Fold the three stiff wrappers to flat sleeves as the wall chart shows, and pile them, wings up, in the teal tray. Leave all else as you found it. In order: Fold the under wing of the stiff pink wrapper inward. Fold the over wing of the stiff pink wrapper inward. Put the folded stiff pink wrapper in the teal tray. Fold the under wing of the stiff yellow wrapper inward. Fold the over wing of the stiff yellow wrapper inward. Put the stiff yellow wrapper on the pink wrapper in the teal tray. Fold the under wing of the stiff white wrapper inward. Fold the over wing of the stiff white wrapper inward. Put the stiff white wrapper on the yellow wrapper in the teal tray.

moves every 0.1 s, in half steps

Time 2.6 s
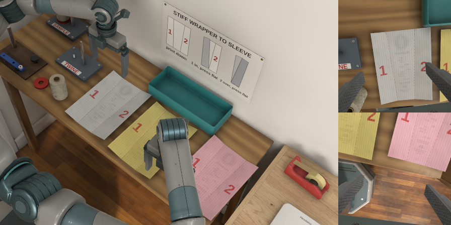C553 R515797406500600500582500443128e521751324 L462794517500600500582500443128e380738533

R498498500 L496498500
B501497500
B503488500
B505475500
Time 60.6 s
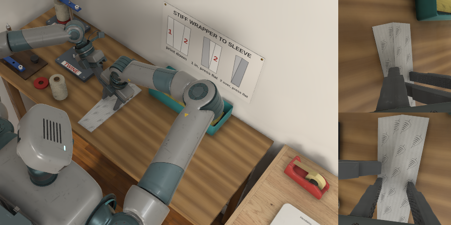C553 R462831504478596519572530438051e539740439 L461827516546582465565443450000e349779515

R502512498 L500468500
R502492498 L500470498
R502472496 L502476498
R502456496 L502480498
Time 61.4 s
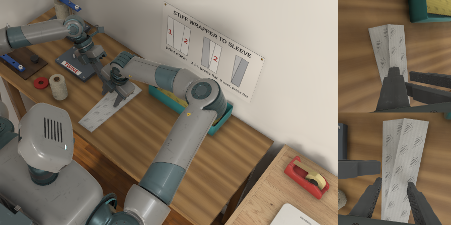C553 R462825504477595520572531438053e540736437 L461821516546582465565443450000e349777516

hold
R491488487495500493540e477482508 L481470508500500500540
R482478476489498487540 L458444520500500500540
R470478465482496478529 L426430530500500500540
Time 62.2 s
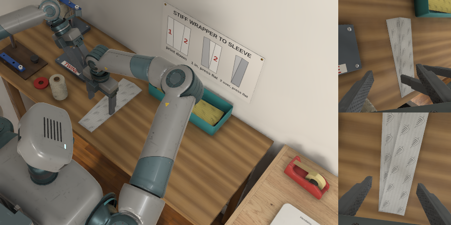C553 R454824495497600503578504438093e523730443 L438807523546582465565442451089e336771509

R486552480491498489500 L393458523e438474463
R497552492 L409464520
R500544496 L430472515
R500528498 L459484508
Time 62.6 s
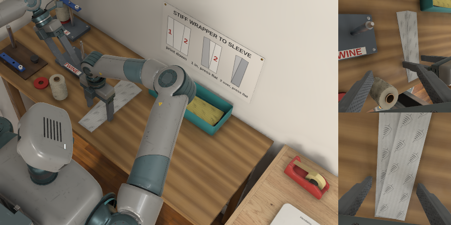C553 R453833493500600500579500438093e518734446 L423802527546582465565442451089e326767503

R500516498 L480490502
hold
hold
hold
hold
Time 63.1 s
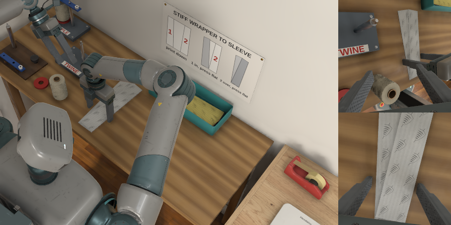C553 R453834493500600500579500438093e518735447 L422801527546582465565442451089e324767502

R500502498500500500496
R500504498
R500504498500500500496
hold
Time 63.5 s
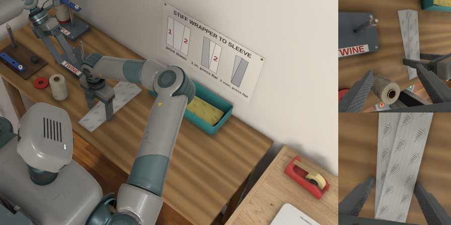C553 R453834493500600500579500438086e517735447 L422801527546582465565443450089e325767502

R500504498500500500496
hold
R502504498500500500496
hold
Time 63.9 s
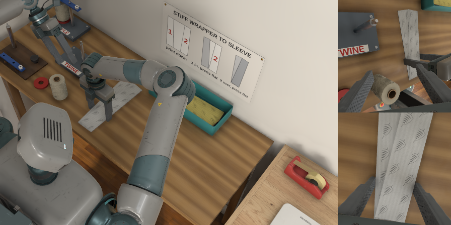C553 R453834493500600500579500438080e517735447 L422801527546582465565442450089e325767502

R502504498500500500496
hold
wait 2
R500496496
R500484496
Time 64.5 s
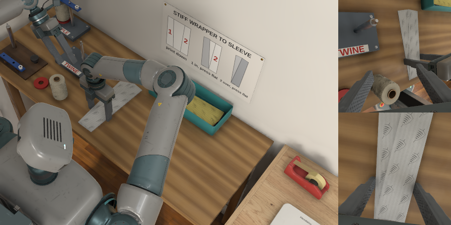C553 R453834493500600500579500438079e517735447 L422801527546582465565442451089e325767502

R499454494e497472492
R495414491e498450484
R495384489e498436478
R499372490500504500500e501434474
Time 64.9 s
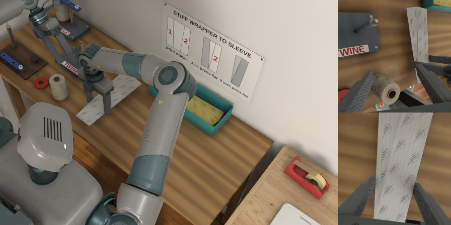C553 R452819492500600500579500438079e518728444 L422801527546582465565442450089e325767502

R517388496500512500500
R542422507500526500500
R563458515500538500500
R574482520500544500500
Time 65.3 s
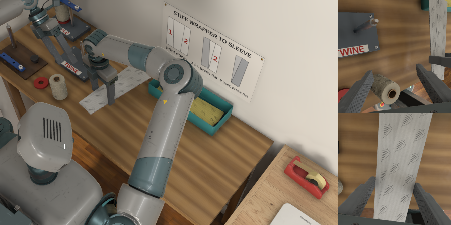C553 R459807494500600500568500426079e521720439 L422801527546582465565442451089e325767502

R576494522502546500500
R576500522502544500500
R576500522502544500500
R576500520500544500500e526498487
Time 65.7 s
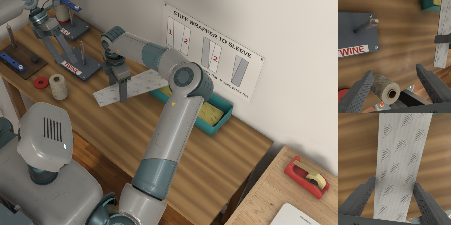C553 R472807498500600501546501411079e528719436 L422801527546582465565442451089e324767502

R576500520500546498500e521498488
R576500522502546498500e521500490
R576500522502546498500e523506490
R578502523502544500500e523508490
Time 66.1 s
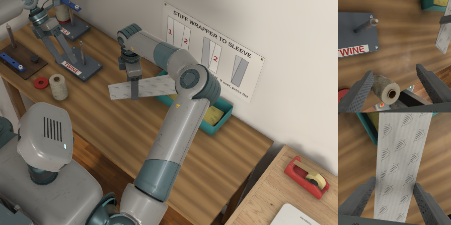C553 R485807503501600501520501402079e532719434 L422801527546582465565442450089e324767502

R576500520502544500500
R576500520502544500500
R574498520502546500500
R576500522502546498500
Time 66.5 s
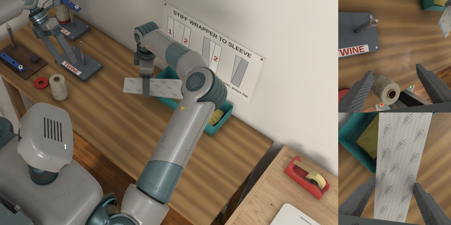C553 R498807507500600502493502400079e536720432 L422801527546582465565442451089e324767502

R576500522502546498500
R576500522500544498500
R578500523500544500500
R578500521502544500500
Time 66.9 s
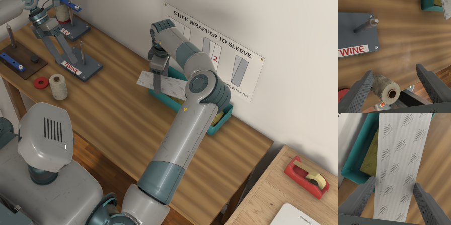C553 R511808512501600501467502406079e539722432 L422801527546582465565442450089e324767502

R578500521502546500500
R576500520502546500500
R568500519502542500500
R557500516502534498500
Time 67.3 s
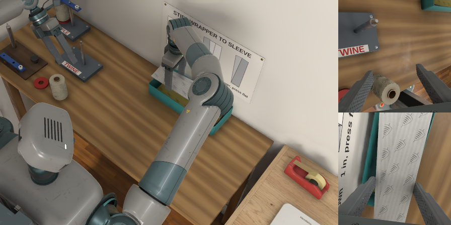C553 R524808516501600502443502418079e541725432 L422801527546582465565443450089e324767502

R539498510502522498500e493508511
hold
hold
hold
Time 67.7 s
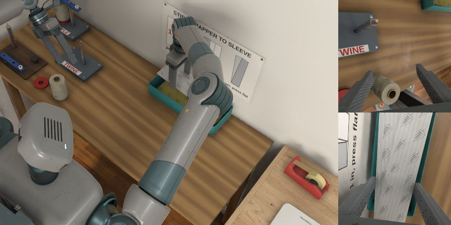C553 R528808517502600502437503422079e541725432 L422801527546582465565442450089e324767502

R500498496500500500500
hold
R500514496
R500540496
R502572496500502502500
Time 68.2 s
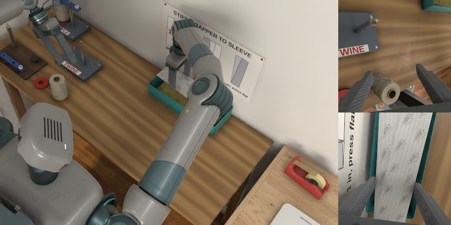C553 R528812517502600502437503422079e541726432 L422801527546582465565442450089e324767502

R502594496
R502592496
R500576496500500500500
R500550496
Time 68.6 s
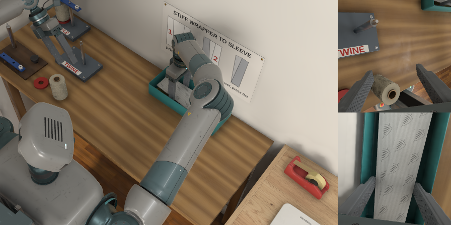C553 R528827517501600501437502423079e543734435 L422801527546582465565443451089e324767502

R498530496
R500518496
hold
hold
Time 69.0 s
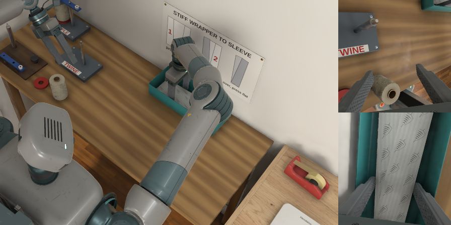C553 R528831516501600501437502423079e543737435 L422801527546582465565442450089e324767502

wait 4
R500496498
hold
hold
R500496498500500500510
R500496498500500500505
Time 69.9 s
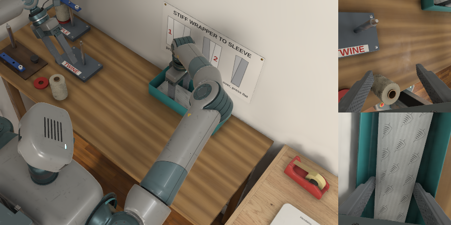C553 R528830517501600501437502423079e543737435 L422801527546582465565442451089e324767502

hold
hold
R500492496
R500484496
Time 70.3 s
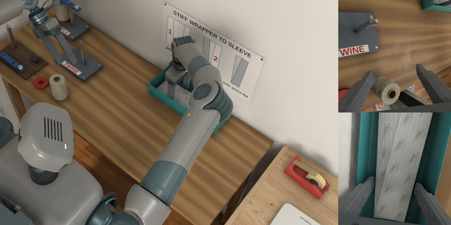C553 R528830517501600501437502423084e543737435 L422801527546582465565442451089e324767502

R500464496
R500440498
R500414498e487460495
R500394498e483452492
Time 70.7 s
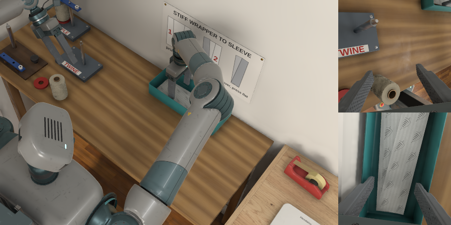C553 R528822517501600502437502423084e543732434 L422801527546582465565442451089e324767502

R495384491e483444488
R486384480e488442481
R470404459e497436470
R447438430e507434458
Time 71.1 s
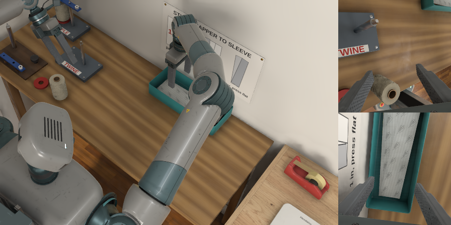C553 R526803514501600502437502423084e541721430 L422801527546582465565442451089e324767502

R429468410e511434451
R420484399
R418488399
R418490399
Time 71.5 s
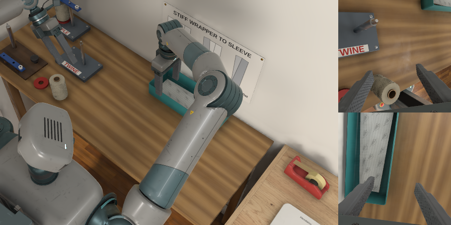C553 R514798499502600502437503423084e544709420 L422801527546582465565442451089e324767502

R426492405
R438494421e493464473
R458496445e492476485
R477496469
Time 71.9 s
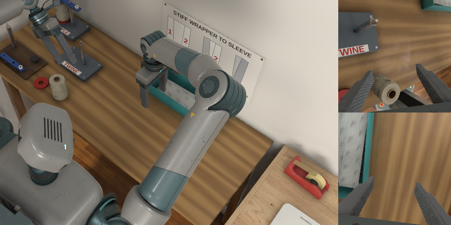C553 R503797485502600502437503423084e543701414 L422801527546582465565442451089e324767502

hold
hold
hold
hold
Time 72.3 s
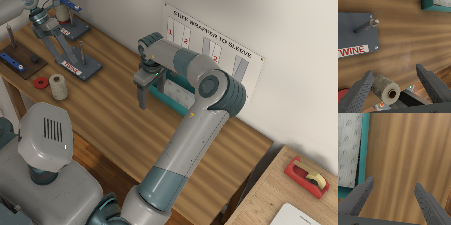C553 R502797483501600502437502423084e543700414 L422801527546582465565442451089e324767502

hold
hold
hold
hold
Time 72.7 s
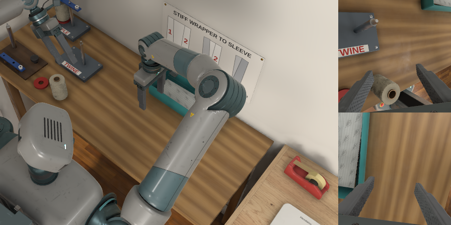C553 R501797483501600501437502423084e543700414 L422801527546582465565442450089e324767502

hold
hold
hold
hold
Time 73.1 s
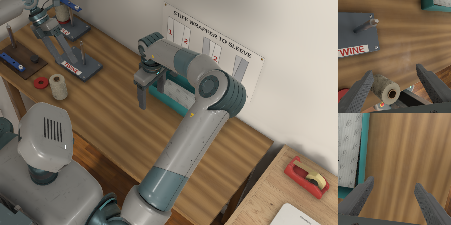C553 R502797483501600501437502423084e543701414 L422801527546582465565442451089e324767502

done
